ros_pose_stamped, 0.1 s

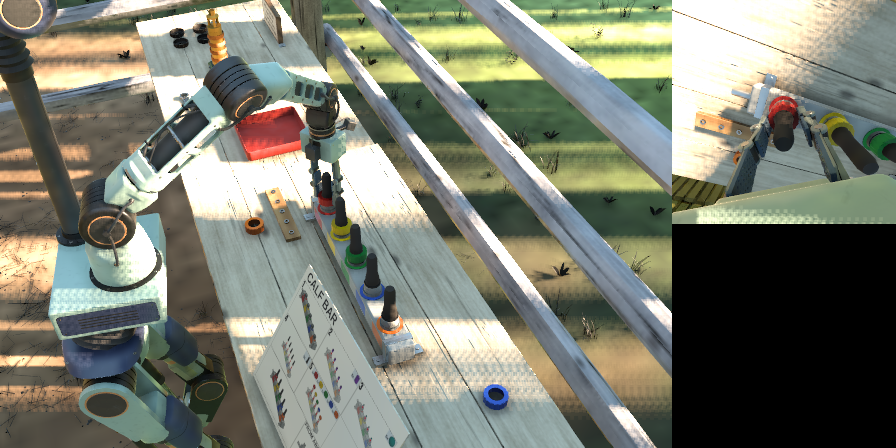R 500 260 111, 0 0 -100, 66 -75 0, 47. Base. Camera 309 -1188 1268, 11 75 -65, 98 -19 -5
pose: {position: {x: 0.5005, y: 0.2599, z: 0.1113}, orientation: {x: 0.935, y: 0.354, z: 0.003, w: 0.000}}
gripper: {position: 0.0467}
base: {forward: 0.0000, left: 0.0000, turn_left: 0.000}

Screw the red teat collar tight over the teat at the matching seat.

pose: {position: {x: 0.4988, y: 0.2604, z: 0.1073}, orientation: {x: 0.953, y: 0.303, z: -0.001, w: 0.000}}
gripper: {position: 0.0423}
